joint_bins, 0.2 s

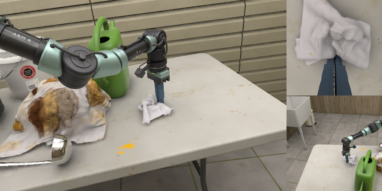R joints -120 -50 118 63 43 -92 17, 497 -255 14, 0 0 -100, 43 90 0, 2. Torso joints 571. Camera -149 -588 444, 75 47 -47, 47 -87 -12

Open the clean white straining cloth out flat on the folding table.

129 126 128 131 129 125 129 9 128
